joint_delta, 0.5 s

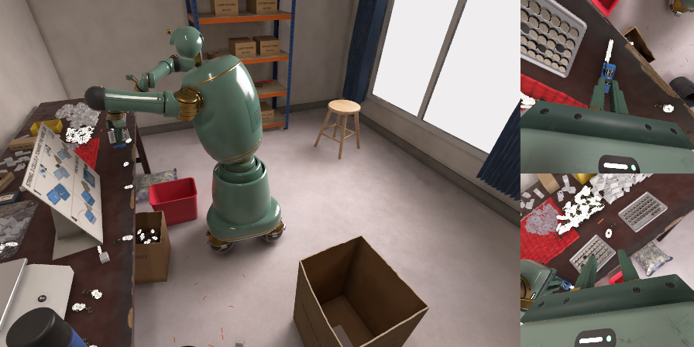R joints 115 12 -92 108 82 -106 -55, 603 32 866, 71 9 -70, 12 -99 -1, 38. L joints 129 37 -121 106 -114 86 -78, 568 211 756, 9 14 -99, -88 48 -1, 11. Torso joints 124. Base. Camera -431 1236 1450, 20 -78 -59, -97 -24 0

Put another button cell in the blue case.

L511451468524432527571498 B500500500
